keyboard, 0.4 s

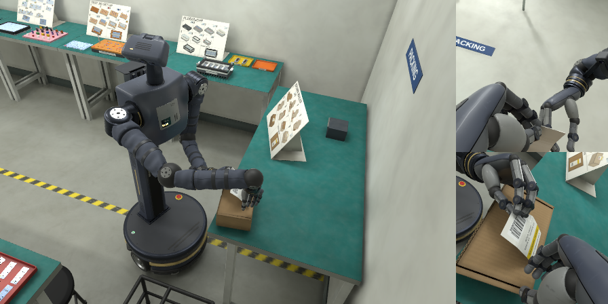R 117 1018 869, -15 97 -21, 31 25 92, 18, tips 15 31 124, 21 63 125, 4 63 125, -13 65 122, -27 66 109. L 69 1003 969, 45 3 -89, -58 77 -27, 0, tips 15 -43 123, 20 -52 125, 4 -54 124, -12 -51 121, -28 -52 109. Base. Camera 1956, 3 65 76, 100 -5 0

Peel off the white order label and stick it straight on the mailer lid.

R> d1 f9 w12 L> a5 f18 s1 i1 j5
